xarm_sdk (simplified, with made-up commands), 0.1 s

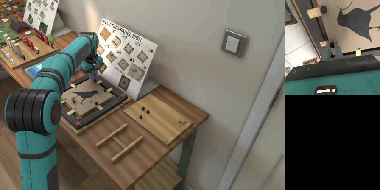R 764 -374 863, 0 0 -100, -35 94 0, 13. Base. Camera -246 -197 1642, 68 -31 -67, -41 -91 0
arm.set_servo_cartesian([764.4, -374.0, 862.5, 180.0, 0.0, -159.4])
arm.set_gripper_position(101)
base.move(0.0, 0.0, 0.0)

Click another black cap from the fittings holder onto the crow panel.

arm.set_servo_cartesian([764.4, -374.5, 845.4, 180.0, 0.0, -159.4])
arm.set_gripper_position(0)
base.move(0.1, 0.0, 0.0)
